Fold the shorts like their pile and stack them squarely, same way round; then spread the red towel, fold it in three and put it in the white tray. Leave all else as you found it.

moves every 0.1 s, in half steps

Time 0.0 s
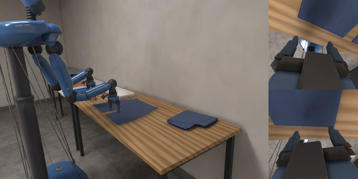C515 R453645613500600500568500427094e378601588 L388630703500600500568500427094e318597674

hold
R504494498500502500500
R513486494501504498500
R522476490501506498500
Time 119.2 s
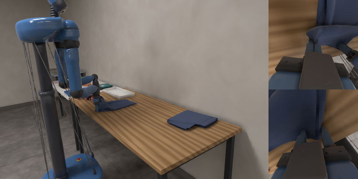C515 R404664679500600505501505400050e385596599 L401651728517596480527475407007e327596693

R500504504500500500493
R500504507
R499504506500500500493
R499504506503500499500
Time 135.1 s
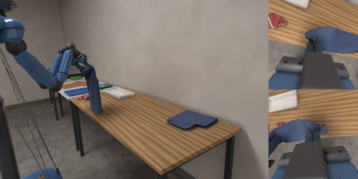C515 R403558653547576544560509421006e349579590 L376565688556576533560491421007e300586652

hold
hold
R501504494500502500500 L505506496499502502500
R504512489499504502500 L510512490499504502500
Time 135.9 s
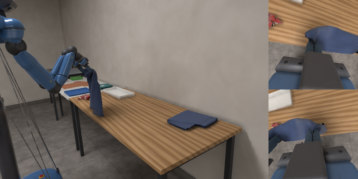C515 R406566648546579539555509417006e349582586 L383573684554580527554491416007e301586651

R519538488495508504500 L531532499497508505500
R521540496495508504500 L533530507498506503500
R528538504498508503500 L534530513498506503500
R531536511498506503500 L535530515499506502500
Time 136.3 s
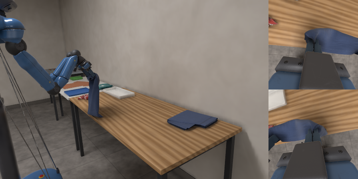C515 R412575648546582534550508414006e349583583 L390580686552582522550492414007e303585652

R534532513499504502500 L537528516499504502500
R533530514499502502500 L535526515499502502500
R531530513499502502500 L535526515499502502500
R531528513499502502500 L534526517499502502500
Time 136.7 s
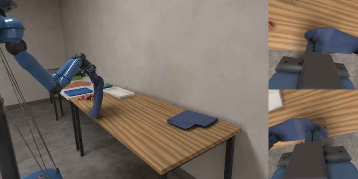C515 R419582651545583532548508413006e351582584 L399587690551584520548491413007e306583654

R530524515 L529524517499502502500
R528520516499500502500 L526520515
R520514514 L521514512500500500500
R514508508 L514510508
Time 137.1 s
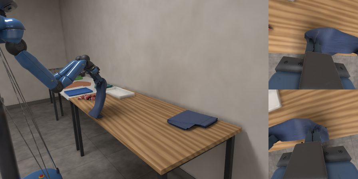C515 R425587654544584532548508412006e354580585 L404591693551584519548491413007e309580656

R507502504 L505504503500500500500
L500498500
hold
hold
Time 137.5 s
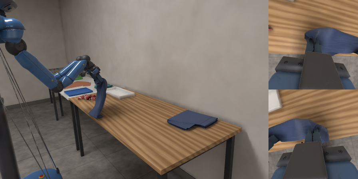C515 R425587655544584532548508412006e354580585 L405592693550584519548491412007e310580656

hold
hold
hold
hold
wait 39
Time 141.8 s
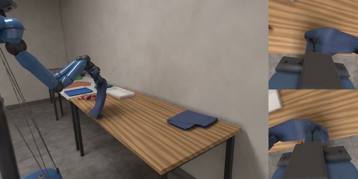C515 R426587655544584532548508412006e354580585 L405592693550584519548491412007e310580656

R510506503501500503500 L509506505500502500500
R522514510 L521514512499502502500
R534522517499500502500 L534522517
R541530521498500503500 L543530522498500503500
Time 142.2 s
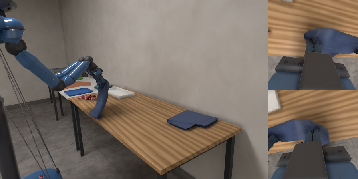C515 R431591657542585531547509412006e357578587 L410596696549585518547491412007e312577658

R546532524498500503500 L546532524
R546532524 L544532523500500504500
R544532523499500502500 L544532523500500504500
R543532522498500503500 L544532523498500503500
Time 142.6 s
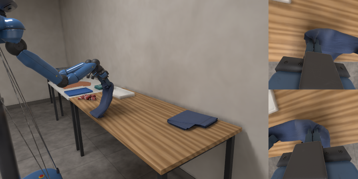C515 R442599663540587530547509412006e363571591 L421603702546587517547492412007e320570662

R543530522498500503500 L542532524498500503500
R542530524498500503500 L542530524498500503500
R533524519498500503500 L536524518
R524516511 L524516511499500502500
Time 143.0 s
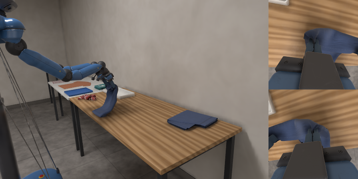C515 R450606668537589528547508412006e370562596 L429610706544589515547491412007e329558666

R511506504 L510506506
hold
hold
L498498499
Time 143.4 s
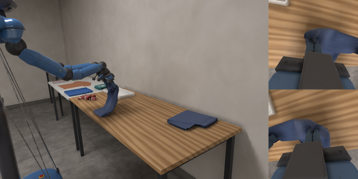C515 R451606668537589528547508412006e371560596 L430610707544589515547491412007e331555667

hold
hold
hold
L498498499
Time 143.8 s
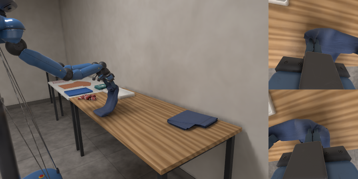C515 R451606668537589528547508412006e371560596 L430611707544589515547491412007e331555667

R498498499
R497498498 L495498497 B501500500
R495498497 L495498497 B503500500
R493498496 L493500496 B504500500
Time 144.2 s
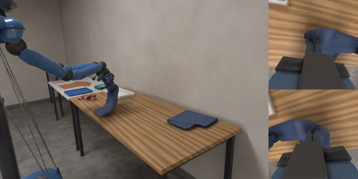C515 R451606668537588528547508412006e371561596 L430610707544589515547491412007e331556667

R493500496 L493502496 B504500500
R493502496 L493500496 B504500500
R490498494 L490496494 B505500500
R486496492 L486498492 B506500499
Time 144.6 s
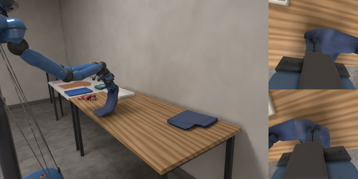C515 R451606668537589528547508412006e372563596 L430611707544589515547491412007e330559667

R486498492 L486498492 B507500499
R486500492 L486498492 B508500500
R486500492 L484502491 B509500500
R484500491 L484500491 B509500500
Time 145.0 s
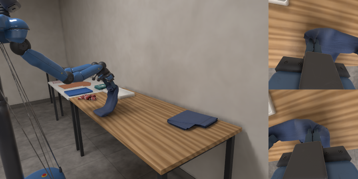C515 R451606668537588528547508412006e372567596 L430611707544589515547491412007e330564667

R483498490 L483500490 B509500500
R479498488 L481498489 B510500500
R479496488 L477498487 B511500499
R479500488 L477498487 B512500499
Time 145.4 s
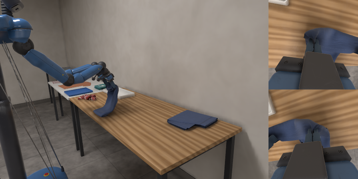C515 R450606668537588528547508412006e373571596 L429610706544589515547491412007e330568668

R479500488 L479500488 B512500500
R476500489 L479500488 B513500500
R476498489 L476500486 B513500499
R476498486500498500500 L474500485 B514500499
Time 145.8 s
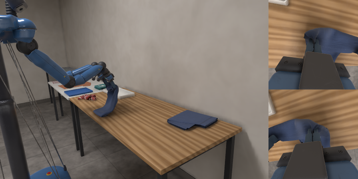C515 R450606668537588528547508412006e374575597 L430611706544589515547491412007e331573668

R474498485 L474498485 B514500500
R472500484 L474498485 B514500500
R472500484 L471500486 B515500499
R472500484 L471498486 B515500499
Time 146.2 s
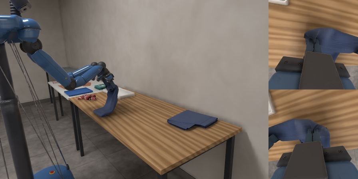C515 R450606668537588529547509412006e375579597 L429610706544589515547491412007e331578669

R472500484 L472498484 B516500499
R472498484 L471500483 B516500500
R471498483 L471500483 B516500500
R471500483 L470500485 B516500499
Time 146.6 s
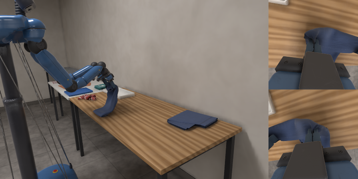C515 R450606668537588529547509412006e377583597 L429611706544589515547491412007e332582670

R469500482 L468498484 B517500499
R469498482 L469498482 B517500499
R471498483 L471500483500498500500 B517500500
R471500483 L471500483 B517500500
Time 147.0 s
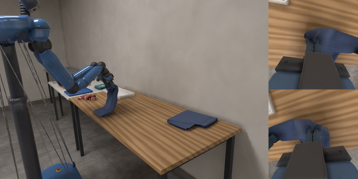C515 R450606668537588529547509412006e378586597 L429610706544589515547491412007e333586672

R471500483 L469500482 B517500499
R469498482 L469500482 B517500499
R469498482 L469498482 B517500499
R469498482 L469498482 B517499499
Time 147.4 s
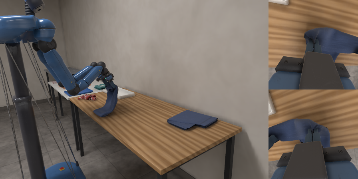C515 R449606667537588528547509412006e380589597 L429610706544589515547491412006e333589673

R469500482 L469500482 B516499499
R471500483 L469500482 B516500500
R471500483 L471498483 B517501500
R470498485500498500500 L471498483 B517500500
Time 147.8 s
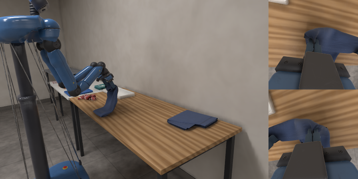C515 R449606667537588528547509412006e382591596 L428610706544589515547491412006e334592674

R471498486 L471500486 B516500499
R472500484 L472500484 B515500499
R473498482 L472498481 B515500499
R473498482 L471498483 B515500500
